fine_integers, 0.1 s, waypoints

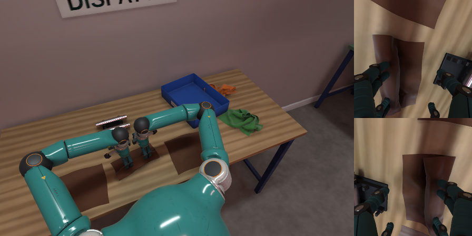R 476 -99 56, 25 2 -97, -97 -8 -25, 100, tips 0 -59 146, 12 58 147, -12 58 146. L 471 2 59, 25 2 -97, 96 9 25, 100, tips 0 59 146, 12 -57 147, -12 -58 147. Base. Camera -181 104 977, 58 -37 -72, -53 -85 1
47569,-9922,5587,-21723,19917,-2503,9993,0,-5892,14568,1152,5820,14682,-1151,5802,14647,47077,209,5922,19942,21831,2767,9972,0,5929,14586,1151,-5737,14690,-1151,-5770,14690,0,0,0

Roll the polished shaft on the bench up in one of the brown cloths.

48411,-9855,5677,-21673,19875,-2565,10040,0,-5926,14589,1152,5759,14695,-1152,5832,14708,47836,258,5919,19938,21831,2770,10009,0,5952,14581,1152,-5774,14684,-1152,-5780,14691,0,0,0
